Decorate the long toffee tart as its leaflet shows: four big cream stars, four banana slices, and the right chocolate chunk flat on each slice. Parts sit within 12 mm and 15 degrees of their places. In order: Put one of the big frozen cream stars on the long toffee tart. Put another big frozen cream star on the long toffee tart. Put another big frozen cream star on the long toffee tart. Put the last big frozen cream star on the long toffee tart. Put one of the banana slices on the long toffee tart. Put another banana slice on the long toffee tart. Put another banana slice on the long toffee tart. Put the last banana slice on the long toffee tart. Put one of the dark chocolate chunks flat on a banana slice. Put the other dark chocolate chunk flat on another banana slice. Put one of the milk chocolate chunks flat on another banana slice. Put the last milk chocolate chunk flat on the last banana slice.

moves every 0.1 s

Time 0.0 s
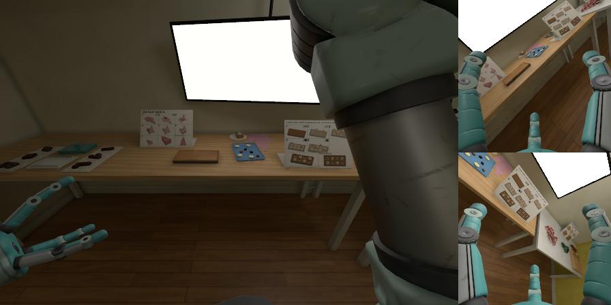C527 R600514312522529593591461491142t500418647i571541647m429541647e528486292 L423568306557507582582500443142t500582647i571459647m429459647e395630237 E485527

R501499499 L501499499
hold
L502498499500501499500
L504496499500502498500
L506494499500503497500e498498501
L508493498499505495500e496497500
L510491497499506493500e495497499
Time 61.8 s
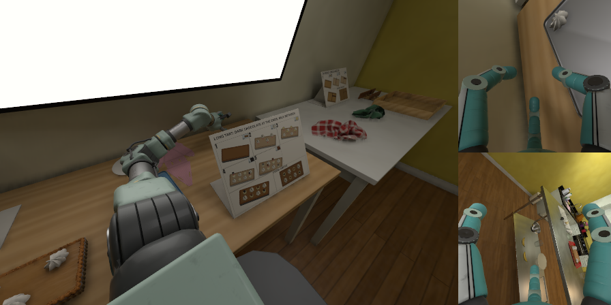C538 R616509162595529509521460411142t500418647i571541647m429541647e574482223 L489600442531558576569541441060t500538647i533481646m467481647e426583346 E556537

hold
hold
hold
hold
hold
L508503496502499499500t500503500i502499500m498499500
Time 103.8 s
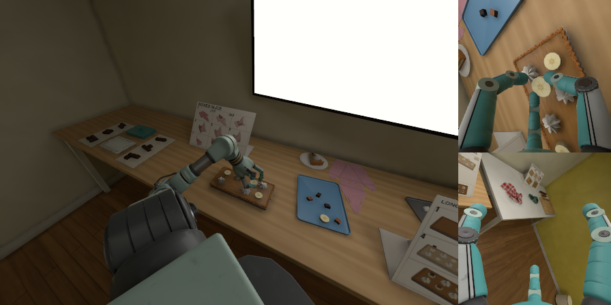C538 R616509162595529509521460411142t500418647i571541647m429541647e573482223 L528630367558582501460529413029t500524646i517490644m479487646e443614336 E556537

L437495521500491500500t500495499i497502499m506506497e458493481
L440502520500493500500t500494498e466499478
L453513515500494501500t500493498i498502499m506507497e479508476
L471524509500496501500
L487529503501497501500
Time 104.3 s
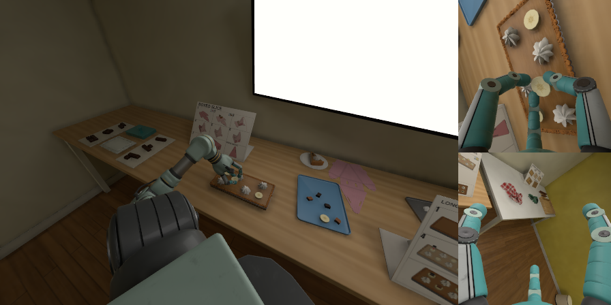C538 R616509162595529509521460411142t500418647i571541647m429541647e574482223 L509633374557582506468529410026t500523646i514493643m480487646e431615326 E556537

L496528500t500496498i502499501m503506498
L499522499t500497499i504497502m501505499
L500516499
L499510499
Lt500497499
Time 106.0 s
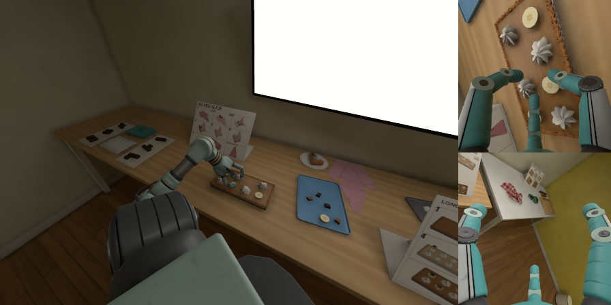C538 R616509162595529509521460411142t500418647i571541647m429541647e574482223 L511633373557582508470529409044t500531647i525486646m473484647e431616326 E556537

L547489476499494501500i502499501e521498518
L556499471500491501500e531505516
L560503469500489501500e540509515
L561505468500488501500e548512515
L561505468499486502500e556513513
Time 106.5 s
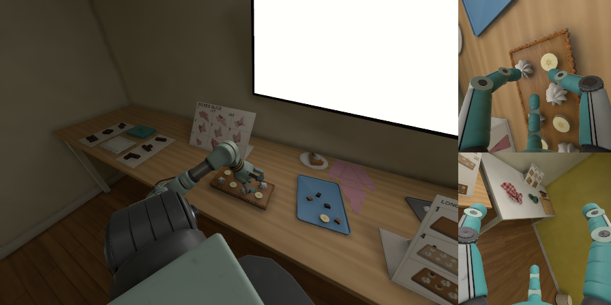C538 R616509162595529509521460411142t500418647i571541647m429541647e574482223 L532632363553584514481528406046t500531647i527485647m473484647e443617333 E556537

L561505468499485502500e564515510
L562504468499483502500e571515505
L562505468499482502500e577516498
L562505468499482502500e580514492
L562505468499482502500e582513485
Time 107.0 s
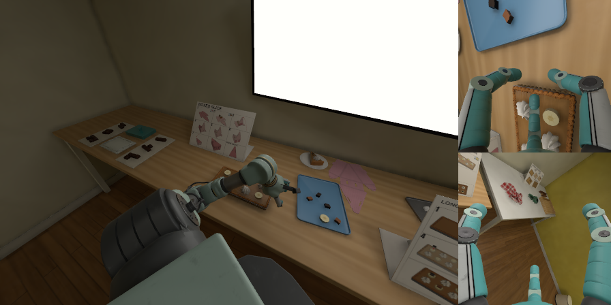C538 R616509162595529509521460411142t500418647i571541647m429541647e573482223 L555635352546586523500526403046t500531647i527485647m473484647e472623335 E556537

L562504468499483502500e581510478
L562504468499484502500
L562504468499486502500
L561505469499487501500
L559505470499489501500
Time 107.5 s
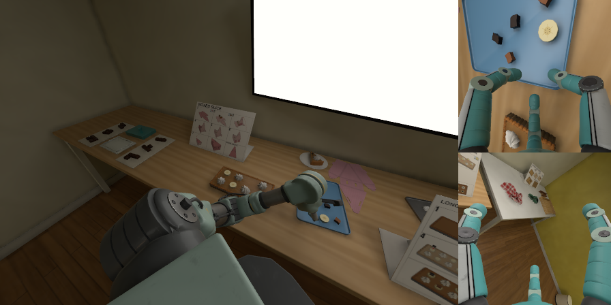C538 R615509162595529509521460411142t500418647i571541647m429541647e573482223 L583638338536588532524524406046t500531647i527485647m473484647e504626324 E556537

L554504472499491501500
L547503475500493500500
L531502483500495500500
L515500491
hold
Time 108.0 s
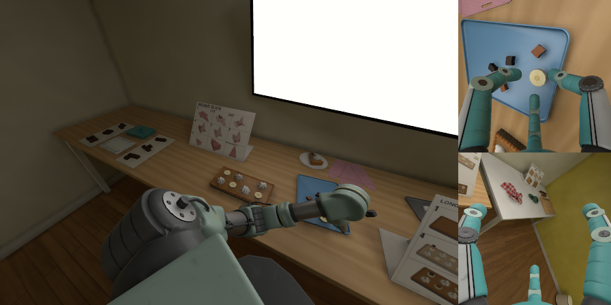C538 R615509161595529509521461411142t500418647i571541647m429541647e572481223 L600640330532588534533524409046t500531647i527485647m473484647e520623315 E556537

hold
hold
hold
hold
L501501510t500501500i501499500m499500500
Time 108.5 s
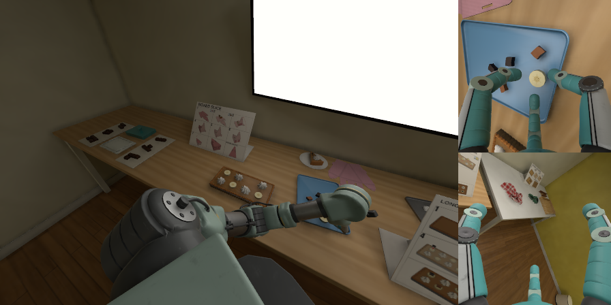C538 R615509161595529509521461411142t500418647i571541647m429541647e573481223 L601640330532588534533524409046t500531647i527485647m473484647e521623315 E556537

L503505519
L504512520
L503517513
L501518506
L500515502e494500506
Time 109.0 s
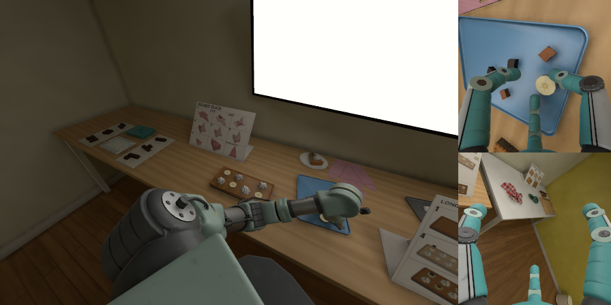C538 R615509161595529509521460411142t500418647i571541647m429541647e573481223 L602646335532588534533524409048t500532647i528484647m472484647e519621319 E556537

L499509500
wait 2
L499501500
Lt500502501
hold
L498502500t500493501i492505500m507504500
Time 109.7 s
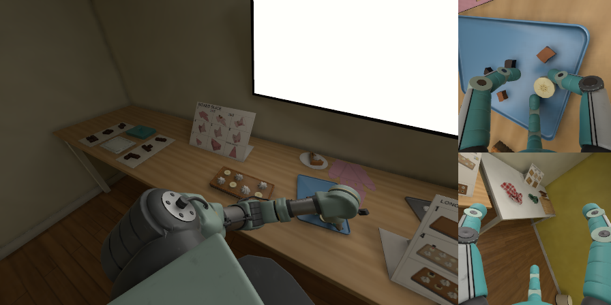C538 R615509162595529509521461411142t500418647i571541647m429541647e573482223 L602648336532588534533523409046t500530646i527484647m473484647e518621320 E556537

L498503499t500499500i497502499m502501499
L497504499t500495499i493504498m507504498
Lt500494498i492505497m509506497
L497501499m508506497
L497496500i495503498m507507498
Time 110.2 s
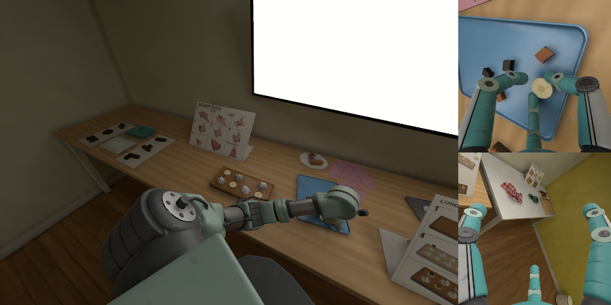C538 R615509162595529509521461411142t500418647i571541647m429541647e573482223 L602648335533588534533523409030t500525646i517491644m479485646e518622320 E556537

L498488500
L499478500m505507498
L494470502500502500500t500497499i502499501m501505499
L485467508500503500500t500498500i504498502m499504500
L471471517500505500500e484498517
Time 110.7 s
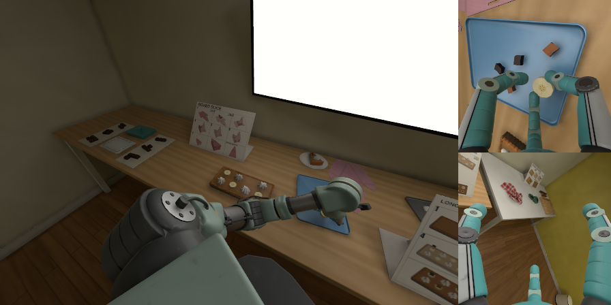C538 R615509161595529509521461411142t500418647i571541647m429541647e572481223 L599639337533588533531523408031t500526646i518490645m478487646e519621320 E556537

L458478526500507500500m500503499e469500525
L448485532500509500500t500496499i499500500m503503499e456501532
L443489536500510501500m505504498
L441491537500511501500t500495498i497501499m506504498
L440491538500513501500t500495498i497502499m506505498
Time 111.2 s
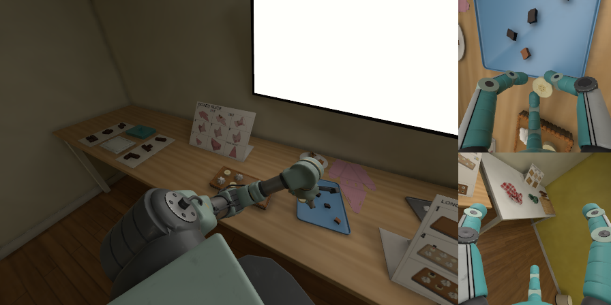C538 R615509161595529509521460411142t500418647i571541647m429541647e573481223 L581634348536588529520523405030t500525646i517490645m479487646e501621331 E556537

L440490537500514501500i498501499m504505498
L439490537500515501500t500497499i501500500m503505498e435489524
L439490537499515501500i502499501m502504499e437488518
L440491537499514500500
L440491537500513500500
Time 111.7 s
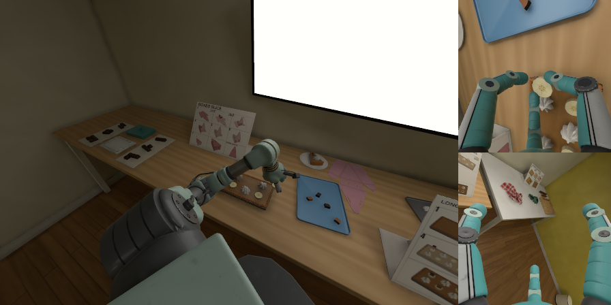C538 R615509161595529509521460411142t500418647i571541647m429541647e573481223 L556631364541589521500523403030t500524646i517490645m479487646e474617341 E556537

L441491537500512501500e445485507
L442494536500511501500e452488502
L446501534500509501500e460495496
L457512526500507500500e472504490
L473523516500505500500e487514484
